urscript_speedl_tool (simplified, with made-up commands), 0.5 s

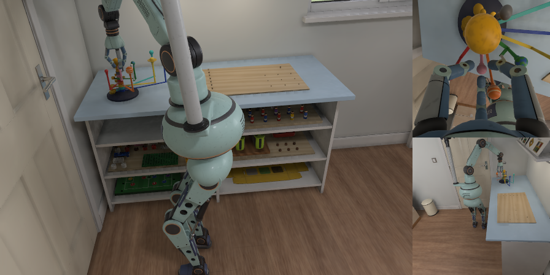R -461 566 1574, 0 100 0, 100 0 -6, 30, tips 0 -23 147, 20 11 146, -20 11 146. Base. Camera 1536, -3 54 84, 100 5 0

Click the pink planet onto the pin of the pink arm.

speedl(in_tool([-0.047, 0.041, -0.097, 0.00, 0.00, 0.00]), a=5)
rq_move(148)
set_thumb([0.000, -0.030, 0.000])
set_index([0.026, 0.016, 0.000])
set_middle([-0.026, 0.016, -0.001])
set_base([0.000, 0.000, 0.000])
